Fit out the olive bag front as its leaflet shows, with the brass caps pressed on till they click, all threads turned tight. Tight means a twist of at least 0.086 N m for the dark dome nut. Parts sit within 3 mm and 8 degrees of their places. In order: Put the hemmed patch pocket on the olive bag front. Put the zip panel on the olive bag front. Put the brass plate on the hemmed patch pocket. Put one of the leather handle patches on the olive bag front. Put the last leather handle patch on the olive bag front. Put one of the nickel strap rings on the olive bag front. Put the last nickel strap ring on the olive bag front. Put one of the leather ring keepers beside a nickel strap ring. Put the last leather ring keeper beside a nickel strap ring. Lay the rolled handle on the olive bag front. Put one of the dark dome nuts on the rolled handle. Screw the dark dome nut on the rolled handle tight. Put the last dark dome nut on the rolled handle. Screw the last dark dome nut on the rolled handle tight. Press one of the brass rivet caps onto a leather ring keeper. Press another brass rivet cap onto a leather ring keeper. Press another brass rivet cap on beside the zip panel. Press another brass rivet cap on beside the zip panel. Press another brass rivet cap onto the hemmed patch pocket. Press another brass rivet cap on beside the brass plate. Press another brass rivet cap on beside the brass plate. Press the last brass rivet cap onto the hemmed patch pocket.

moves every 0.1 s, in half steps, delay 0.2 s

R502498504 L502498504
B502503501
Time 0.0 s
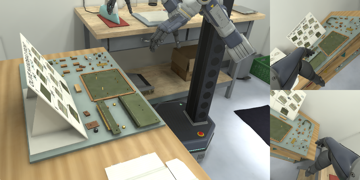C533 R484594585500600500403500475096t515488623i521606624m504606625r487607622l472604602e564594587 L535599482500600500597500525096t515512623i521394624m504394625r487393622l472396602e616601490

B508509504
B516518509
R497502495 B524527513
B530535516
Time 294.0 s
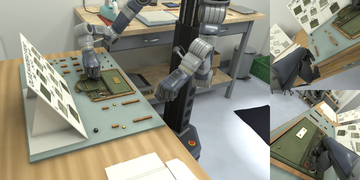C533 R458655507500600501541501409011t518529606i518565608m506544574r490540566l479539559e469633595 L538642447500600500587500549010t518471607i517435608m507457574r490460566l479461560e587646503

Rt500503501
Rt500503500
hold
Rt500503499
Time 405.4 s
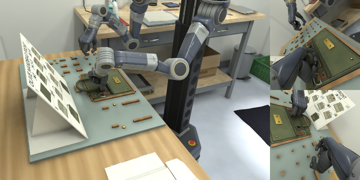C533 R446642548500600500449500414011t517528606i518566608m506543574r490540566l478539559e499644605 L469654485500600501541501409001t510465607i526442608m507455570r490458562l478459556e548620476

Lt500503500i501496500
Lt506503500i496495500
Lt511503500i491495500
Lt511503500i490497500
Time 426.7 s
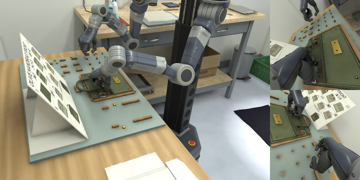C533 R446642548500600500449500414011t517528606i518566608m506543574r490540566l478539559e499644605 L469654484499600500572501431010t517471606i518435608m506456574r490460566l478460559e556629480

hold
Li500505500
Li500500499
Lt501501499i501503498
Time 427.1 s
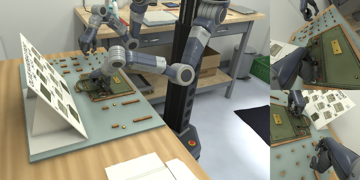C533 R446642548500600500449500414011t517528606i518566608m506543574r490540566l478539559e499644605 L469654484499600500572500431006t517468606i518438608m506456574r490460566l479461560e556629480

Lt501494496i502509495m500500498r500500498l500500498
Lt502488493i503515492m500500497r500500497
Lt502485492i503517491m500500497l501500497
L503498501500506500500i503517490m500500497r500500497l501499497
L503500501500520500500t501484492i503518490m500500497r500500497
L503500501500530500500m500500497l501500498
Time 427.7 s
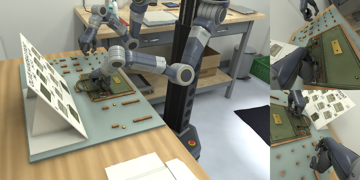C533 R446642548500600500449500414011t517528606i518566608m506543574r490540566l478539559e499644605 L469654484499600500572500431003t518466606i519439608m506456571r490460564l479461558e556629480

L503500501500534500500m500500497r500500497l500500498
L503502501500534500500
L505502502500534500500m500500497r500499497l500500498
L505500502500534500500
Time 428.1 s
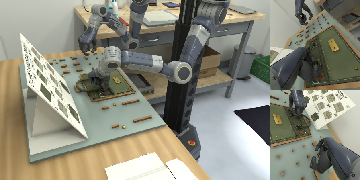C533 R446642548500600500449500414011t517528606i518566608m506543574r490540566l478539559e499644605 L468654484499600500557500418003t519466606i518440608m506456568r490460561l479460555e552625478

L505502502499534498500m500500497r500499498l500499498
L505502502500534500500
L505502502500534500500
L505502502500534500500t500484490m500499499r500499499l500499499
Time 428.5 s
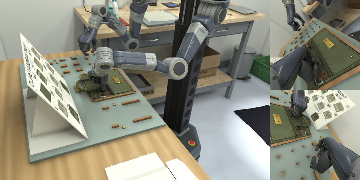C533 R446642548500600500449500414011t517528606i518566608m506543574r490540566l478539559e499644605 L468654484500600500535500406003t519466606i518440608m506456564r490459558l479460553e546619476

L505502502500534500500
L504502500500526500500
L506502499499514498500r500499499
hold
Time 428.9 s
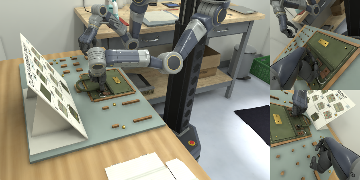C533 R446642548500600500449500414011t517528606i518566608m506543574r490540566l478539559e499644605 L468654484499600500510500401003t520466606i518440608m506455563r490458557l478459551e540613476

hold
L504498500500500500500
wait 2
Lt498485490i504518488r499499500
L503498501
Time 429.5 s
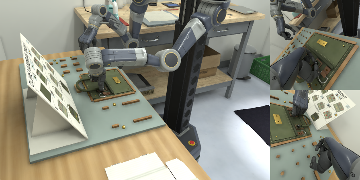C533 R446642548500600500449500414011t517528606i518566608m506543574r490540566l478539559e499644605 L468654484500600500504500400003t519466606i518440608m506455563r490457556l478458551e538611476

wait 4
Lt499492496i502510495
Lt501500500i500501500
Lt500502500i500499500
Lt501504501i500497500
Lt500505501i500495500
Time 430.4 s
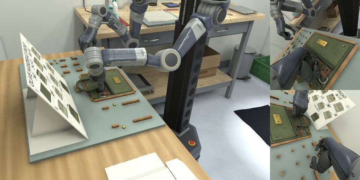C533 R446642548500600500449500414011t517528606i518566608m506543574r490540566l478539559e499644605 L468654485500600500504500400004t519466606i518440609m506455563r490457556l478458551e538611476

Lt500503500i499496500
Lt499502499i499497499m500501504r500501502l500501501
Lm500502507r500502506l501502505
Lm500502508r500501504l500501504
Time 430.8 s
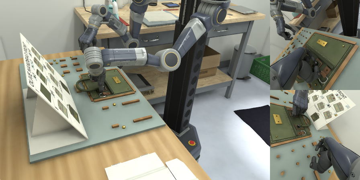C533 R446642548500600500449500414011t517528606i518566608m506543574r490540566l478539559e499644605 L468654484500600500504500400010t519471607i517435609m506455563r490457556l478458551e538611476

Lt499500500m500500506r501503504l501501503
Lm500499505r501502504l500500502
hold
Lr500500502l500500502
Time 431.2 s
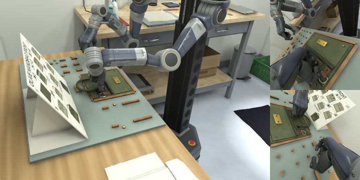C533 R446642548500600500449500414011t517528606i518566608m506543574r490540566l478539559e499644605 L468654484500600500504500400010t518471606i517434608m506457571r490460561l478460555e538611476

R495500504 L504498500r500500502
R482504513498498501500 L506494499l500500502
R462510527498494501500 L506488499r500499502l501501502
R442516540499492503500 L506480499498498501500
